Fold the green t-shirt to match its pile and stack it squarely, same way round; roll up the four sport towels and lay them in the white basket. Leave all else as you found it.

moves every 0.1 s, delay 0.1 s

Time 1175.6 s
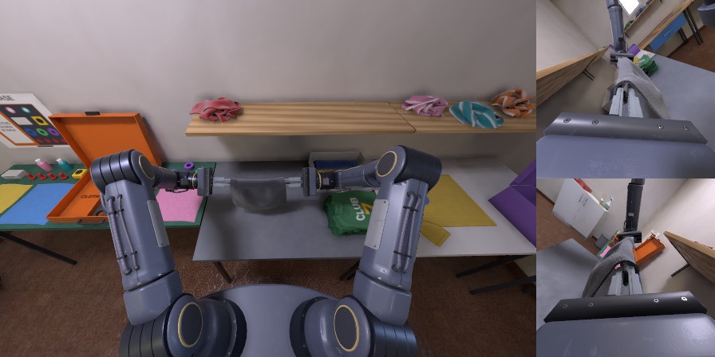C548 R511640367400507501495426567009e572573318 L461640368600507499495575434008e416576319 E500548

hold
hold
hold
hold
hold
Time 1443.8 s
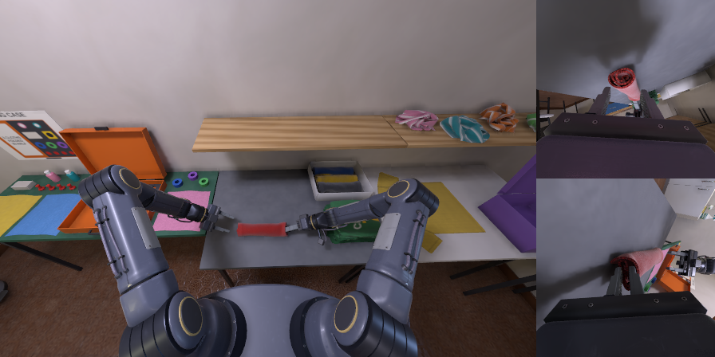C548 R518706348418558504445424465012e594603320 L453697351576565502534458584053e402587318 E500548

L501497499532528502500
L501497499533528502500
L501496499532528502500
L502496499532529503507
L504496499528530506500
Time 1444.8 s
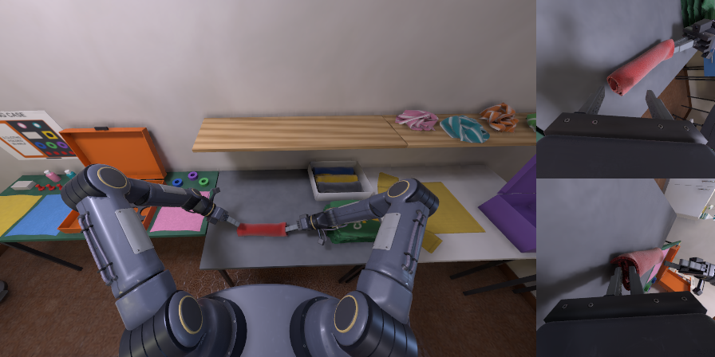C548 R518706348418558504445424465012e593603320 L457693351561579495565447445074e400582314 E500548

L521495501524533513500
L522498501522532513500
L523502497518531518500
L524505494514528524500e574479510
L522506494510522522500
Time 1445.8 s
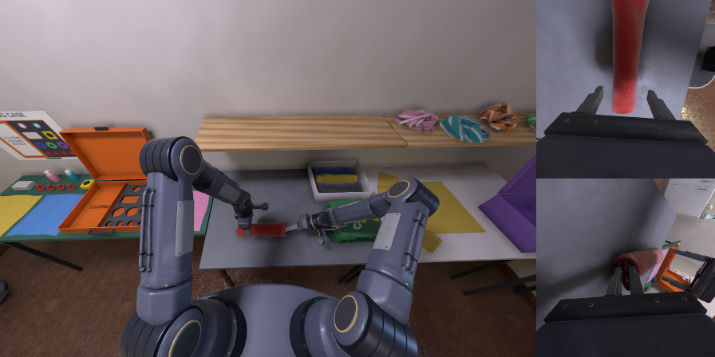C548 R518706348418558504445424465012e593603320 L476694349511599506496507400079e447566319 E500548

hold
L498504499501499500500
L496510499501499500495
L496517499500498500500
L495522499500498500492
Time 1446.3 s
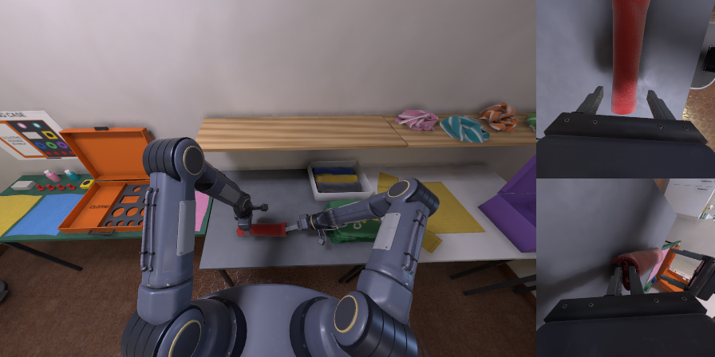C548 R518706348418558504445424465012e593603320 L475696349511599507497507400079e448567320 E500548

L497525500
L499524501
L500521501
L499515500
L499508500
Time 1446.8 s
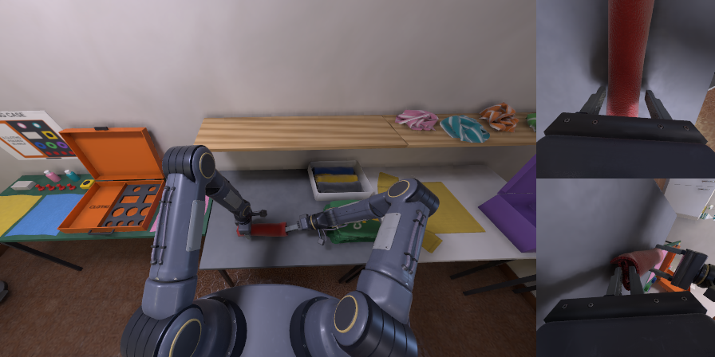C548 R518706348418558504445424465012e593603320 L474709350510599507498507400071e451577326 E500548

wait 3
L500499499500500500487
L500499499500500500476
hold
L499499499
hold
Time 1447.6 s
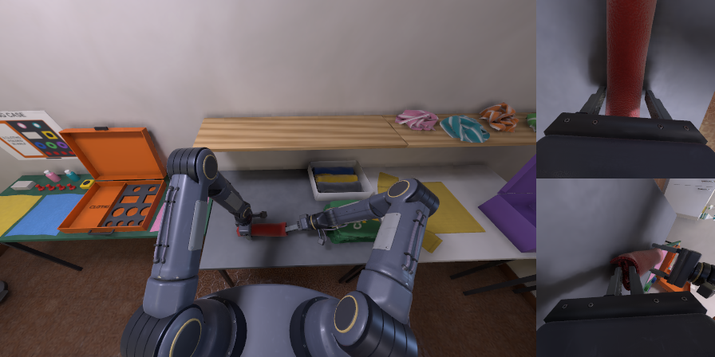C548 R518706348418558504445424465012e593603320 L474711350510599507498507400071e451579327 E500548

hold
hold
L500499499500500500490
hold
hold
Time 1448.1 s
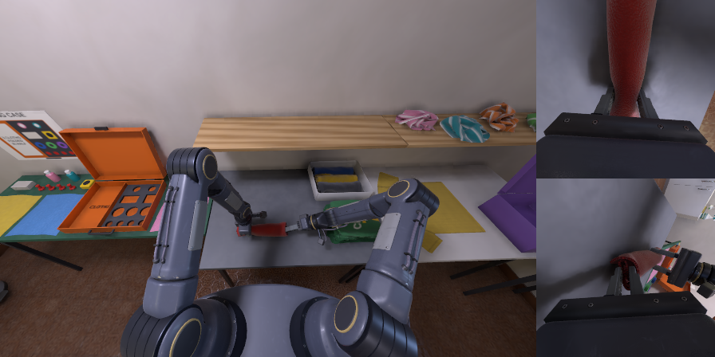C548 R518706348418558504445424465012e593603320 L474711350510599507498507400038e451578327 E500548

hold
L499500499500500500492
hold
hold
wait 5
R506500499500500500519
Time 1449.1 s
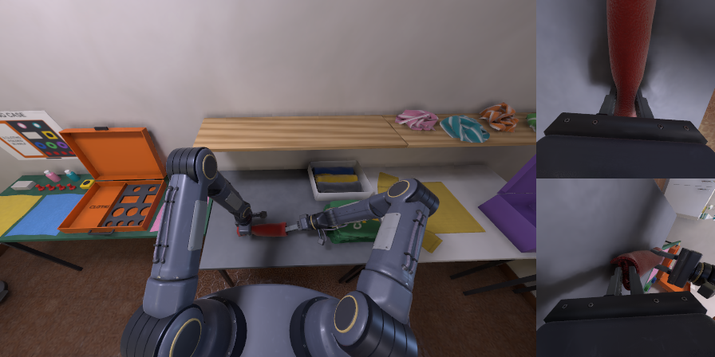C548 R518706348418558504445424465012e593603320 L474711350510599507498507400031e451578327 E500548

R512500500
R515499500
R515497500
R514495500
R513494500500500500525
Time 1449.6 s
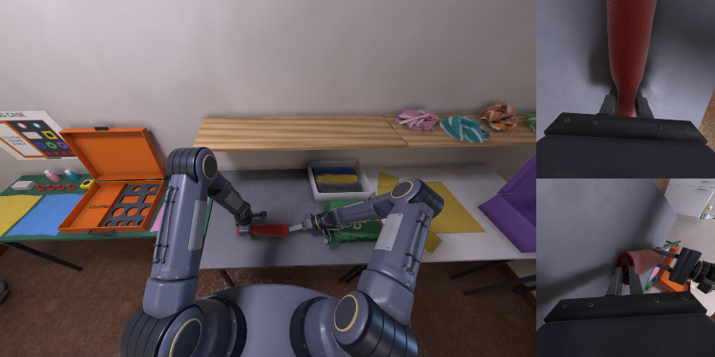C548 R525706349418557504445424465019e595602318 L474711350510599507498507400031e451578327 E500548

R513493499
R513492499500500500505
R511489500
R508488500
R505492499
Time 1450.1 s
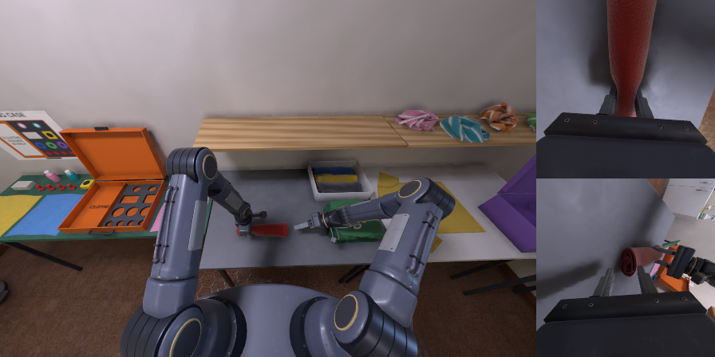C548 R532701349418557504445424466042e597597315 L474711350510599507498507400031e451578327 E500548

hold
hold
hold
R498498500507494499500
R496497500516487499503
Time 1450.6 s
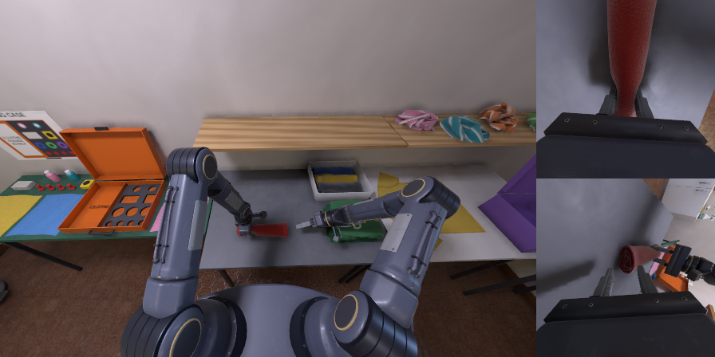C548 R533700349418557503445424464042e597596315 L474711350510599507498507400031e451578327 E500548

R495497500524481498500
R495497500530476498504
R494496500533472498500
R495497500533472498500
R496497500534472498500
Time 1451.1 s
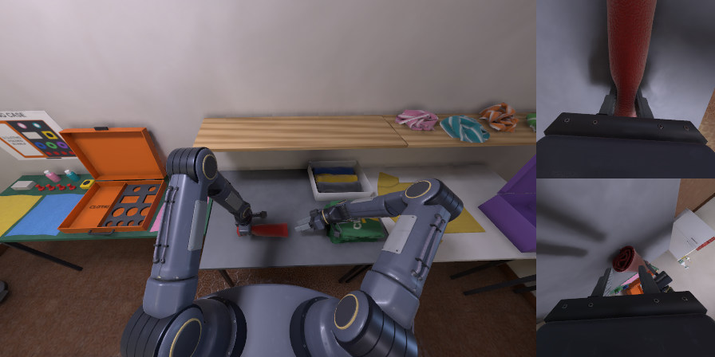C548 R530699349420560499470458414046e599597314 L474711350510599507498507400031e451578327 E500548

R496496500533473498504e509505494
R496496500533473498500e508503494
R497497499533473498500e507504495
R497497499533472499500
R498497499532472500505
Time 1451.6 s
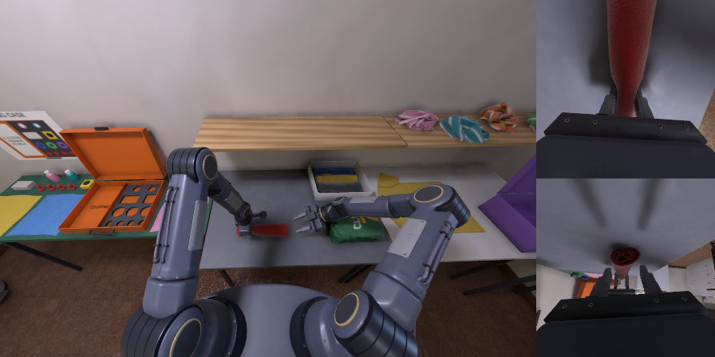C548 R528697349424565497524525406050e604599310 L474711350510599507498507400031e451579327 E500548

R498497499533472500500
R499497499533472500500
R499497499533471500500
R498496499533471500505
R498496499532471500500
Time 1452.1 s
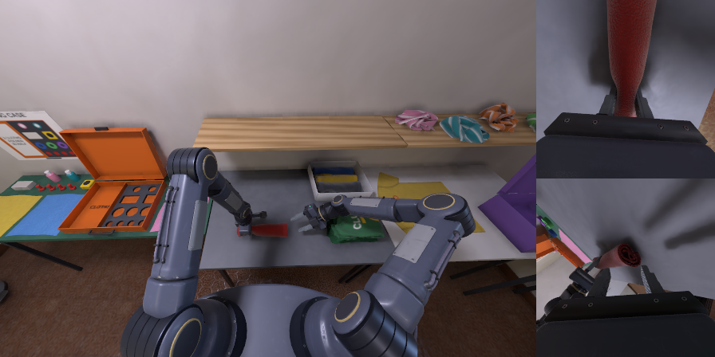C548 R528696350425566497560566455060e608603307 L474711350510599507498507400031e451579327 E500548

R497496499531471500504
R496496499530469497500
R495496498528468494505e495497505
R492494498526467491500e488488510
R488493498525467489505e482482514
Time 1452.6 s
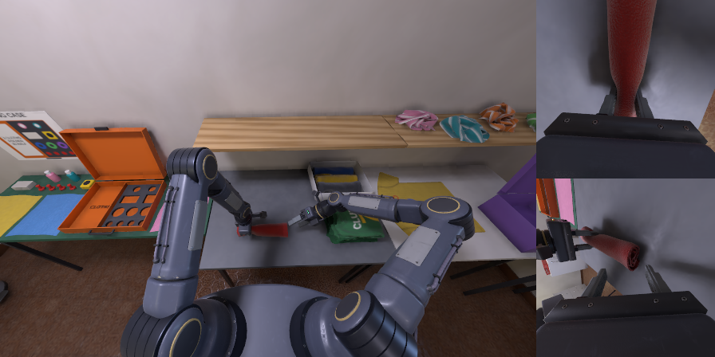C548 R526694349434574493566563540069e607603307 L474711350510599507498507400031e451578327 E500548

R485493498524467489500
R482493498525466489504
R479495499524467489500
R477496500524467488500
R475501498521470482500
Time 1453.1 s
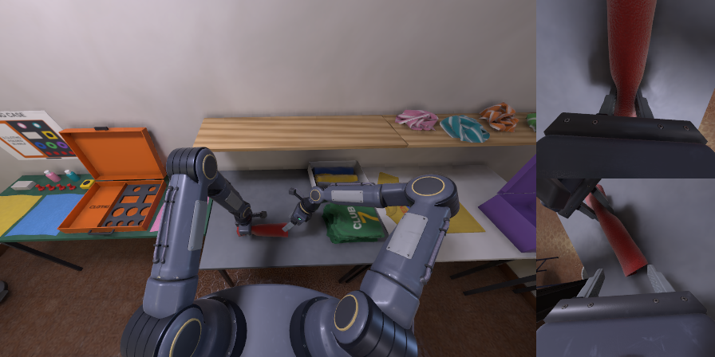C548 R516691349456590496531520593078e593591316 L474711350510599507498507400031e451578327 E500548

R473505497518474476500e424465525
R474506498514482476500e424472520
R480505498509489482500e439483511
R489503498505494489500e463493506
R497500499
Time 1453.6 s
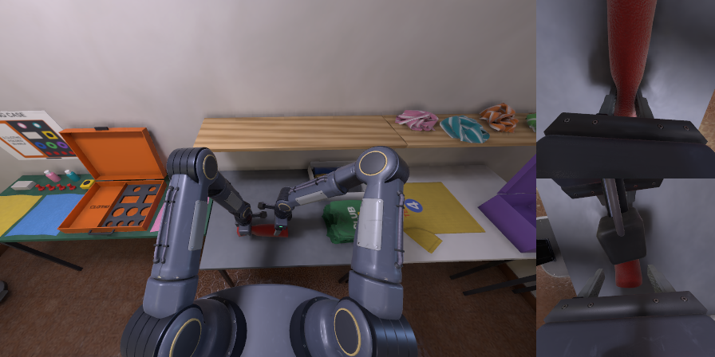C548 R505694348489599508502492600078e561578325 L474711350511599507498507400031e452578327 E500548

hold
hold
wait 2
R499500498
hold
R500500498
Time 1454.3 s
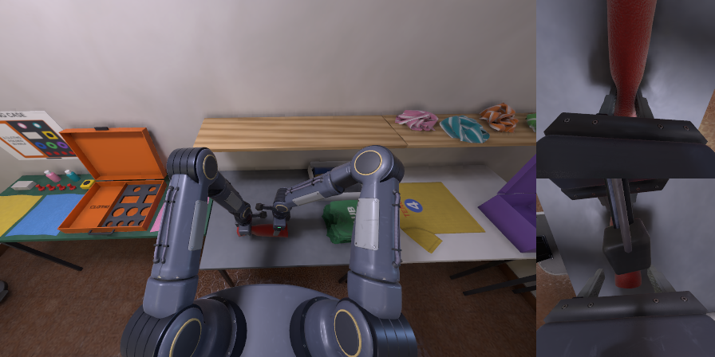C548 R505694348490599508502492600078e561578325 L474711350510599507498507400031e451579327 E500548

hold
hold
hold
R500505500
R501511501500500500497
R501518502499499500500
